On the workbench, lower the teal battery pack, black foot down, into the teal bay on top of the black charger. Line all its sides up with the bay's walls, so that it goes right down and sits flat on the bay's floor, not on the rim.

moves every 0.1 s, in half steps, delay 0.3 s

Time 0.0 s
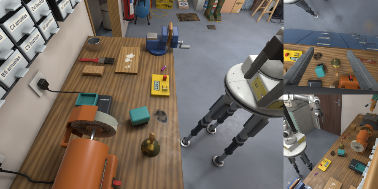C553 R573577310500600500492500400080e637493364

hold
R494502502
R482506506500498502500
R460514517500496508500
R436524525500494514500
R413536536500492522500
R397548540501488528500
R391556540501486534500
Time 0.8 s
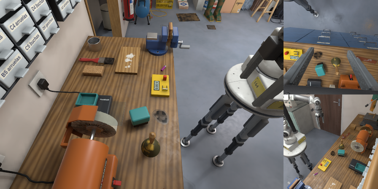C553 R569579312497600500494500400080e635494363

R391560540501484538500
R393564536499482542500
R399566534497482542500
R403570530495482542500
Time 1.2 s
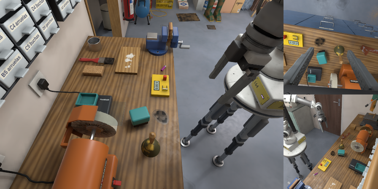C553 R549588319479598500502500400080e629495362

R403572528495482542500
R406578524493482542500
R410582520491482540500
R416586516491484536500
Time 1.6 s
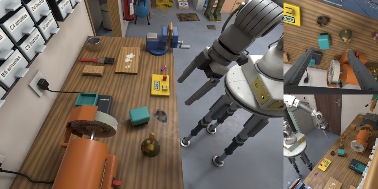C553 R530601326454589494513500401080e622497359

R418588514493486532500
R430584507494490526500
R444574503496492518500
R462556499496496510500
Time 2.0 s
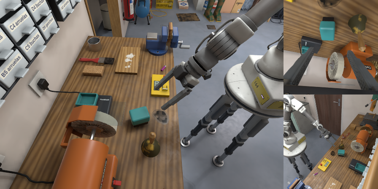C553 R513617329436575484524500403080e608507345

R478538498
R490522498
R496510498
hold
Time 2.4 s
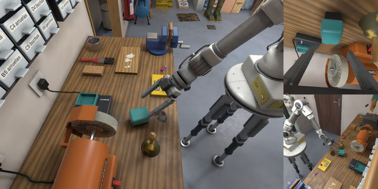C553 R503630330429567479529500404080e597518337

hold
hold
R500506500
R498514498
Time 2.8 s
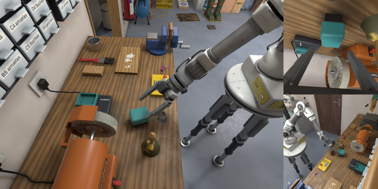C553 R502632330429567479529500404080e596519336

R490530496
R484540492500498500500
R480548492
R478546492
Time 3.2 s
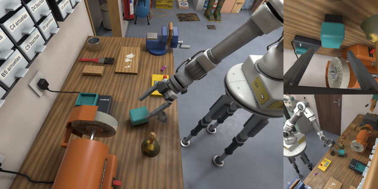C553 R502634330429567479528500404080e595521335

R480540494500500502500
R484534496
R490524496
R492514498
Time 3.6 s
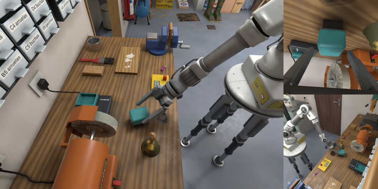C553 R498642328429567478529500404080e589529332

R496506500
hold
hold
R500500498500500500465
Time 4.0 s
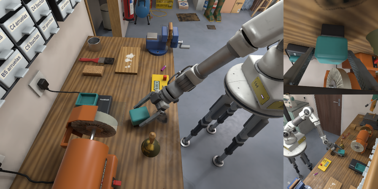C553 R496647328429567478529500404080e587532331

hold
hold
hold
hold
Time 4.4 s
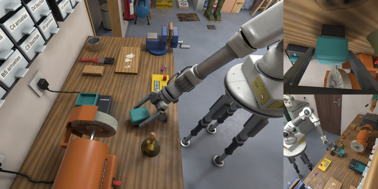C553 R496647328429567478529500404072e587533331

hold
hold
hold
R500490502
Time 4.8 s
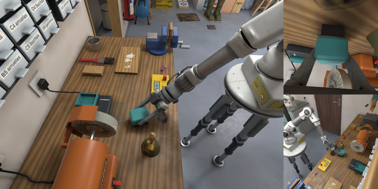C553 R496647328429567478529500404060e587533331

R500476502
R498450504
R498430508
R488412522500502500500
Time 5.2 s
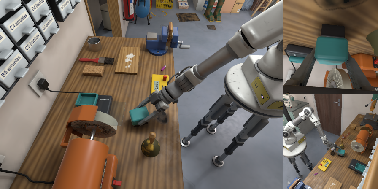C553 R496646328429567478529500404060e587531332

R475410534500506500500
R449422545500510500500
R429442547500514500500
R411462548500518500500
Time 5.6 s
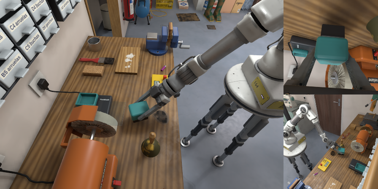C553 R495633330429567479528500404060e592521340

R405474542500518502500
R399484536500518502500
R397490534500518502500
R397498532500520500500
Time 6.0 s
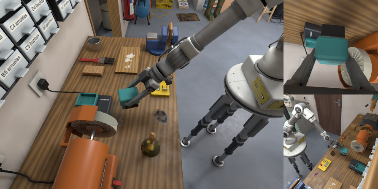C553 R481623339427567486519500402060e587521350

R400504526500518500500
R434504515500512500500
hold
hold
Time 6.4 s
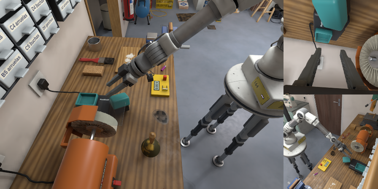C553 R461621346426567496506501400045e577531357

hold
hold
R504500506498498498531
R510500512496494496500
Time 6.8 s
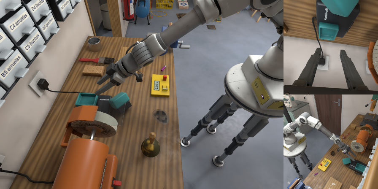C553 R455621347426567498503501400045e575534357

R518502522490486494500
R526506522484480492500
R528506525480474490500
R530504523478472488500
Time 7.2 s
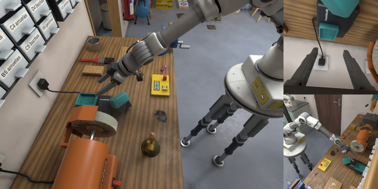C553 R457622349427568496505499400075e574532365

R530502523476470486500e504562686
R530502521474470486500e509584672
R528502521472468487500e511600648
R528504519472470487500e512608622
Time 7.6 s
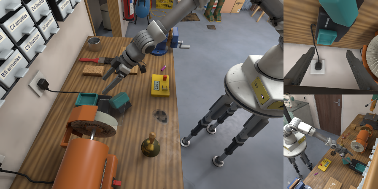C553 R462623353434571476520486403076e575537396

R528506519472470487500e510608594
R528510519472472487500
R530514519472472487500
R530516519472472485500
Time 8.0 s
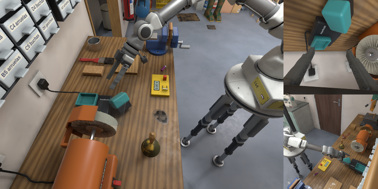C553 R468623357447570452536467413076e577555420

R532522517472474485500
R530528515472476485500
R526536510476480488500
R520540504482484490500
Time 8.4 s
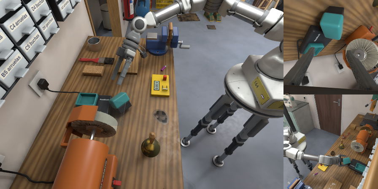C553 R473626361464563431547448428076e577572427

R512536496
R504528492
hold
hold
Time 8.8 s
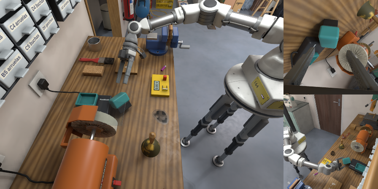C553 R478633362478554419550435443076e575584426

hold
R500500500
hold
R500504498
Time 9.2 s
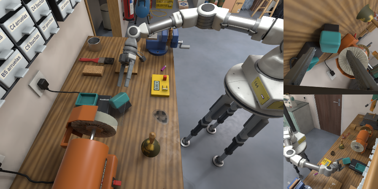C553 R478635361479554419550435443076e575585425

R498508492
R496518480498498500500
R491526466498498498500
R489534456498498498500
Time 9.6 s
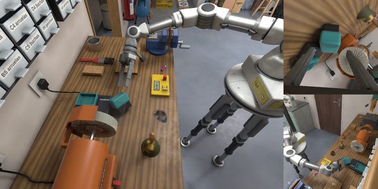C553 R478636361479554419550435443076e575585425

R487534450
R489532454
R491526462
R493520470
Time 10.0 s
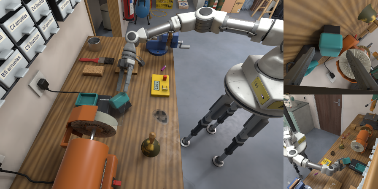C553 R477641355480554418550434444076e571589419

R494514480
R496508488
hold
hold
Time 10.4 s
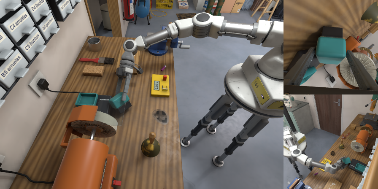C553 R475645348480554418551434445076e569592415

R500500500500500500469
hold
hold
hold
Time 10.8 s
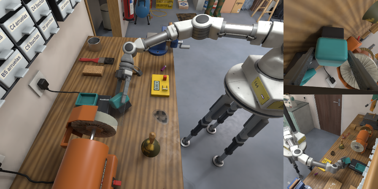C553 R475646347480554418551434444076e569592414

hold
hold
R502490500
R502478500
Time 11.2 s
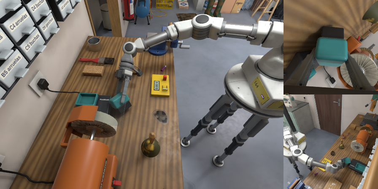C553 R474646347480554418551434444060e569592414

R504456500
R502438502504504502500e508460524
R496424504512512506500
R488424504520520512500
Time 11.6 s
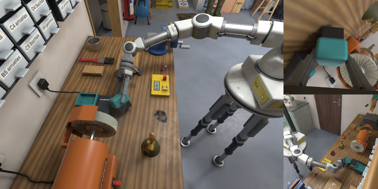C553 R475644346480554418550434444060e569590415

R478434504524526514500
R470448505526528512500
R462460505526528512500
R456470505526528512500
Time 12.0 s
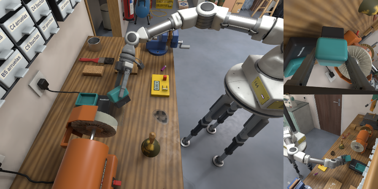C553 R474631347470560426548442434060e573574421

R450478505526528512500
R448484505526530512500
R446488505526530512500
R446492507526530510500
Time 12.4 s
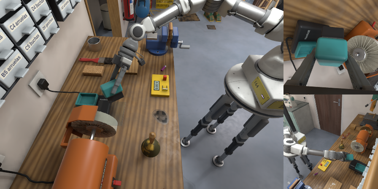C553 R466624348453569445537459417060e572557413

R446494507524530510500
R444496507524532510500
R442498509526532510500
R436502507526532510500
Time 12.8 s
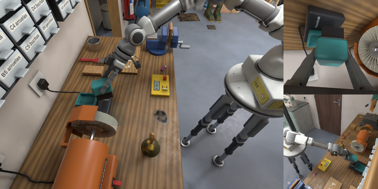C553 R456623349440573467522476405060e569546395

R434508505524528510500
R434516501520524508500
R448526501512516504500
R464534499
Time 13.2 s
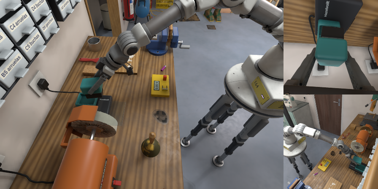C553 R444623351432573493503492400060e565549373

R482530502
R494522500
hold
hold
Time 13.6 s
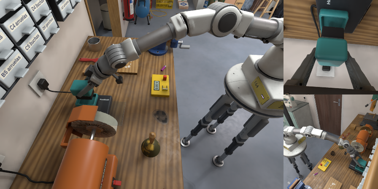C553 R435628350430571504494499400060e561563366

R500498500
hold
hold
R500500500
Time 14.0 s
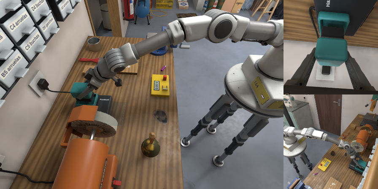C553 R435630351430571504494499400060e561564366

R500504500
R500508500
R500508500
R500508500500498502500
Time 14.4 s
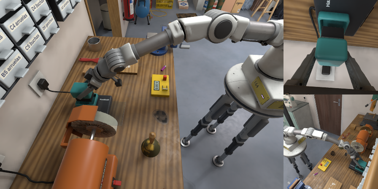C553 R435631351430571504494499400060e561565366

R500508500
R502510500
R502510500
R502510500
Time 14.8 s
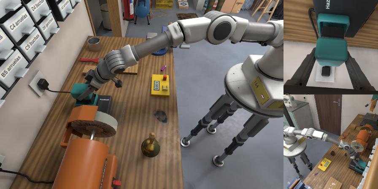C553 R435633350429571503495499400060e561566366

R500510500
R500510500
R500510500
R500508500
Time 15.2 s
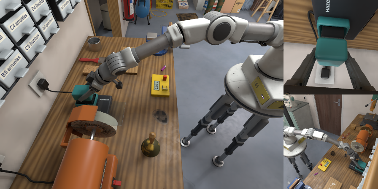C553 R435635350429571503495499400060e560566366

R500506500
R500504500
R500502500
R500504500
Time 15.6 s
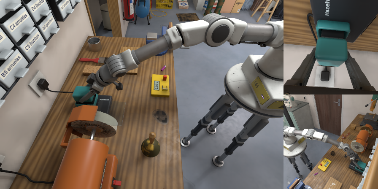C553 R435637350429571503495499400060e560568365

hold
hold
R500498500
hold
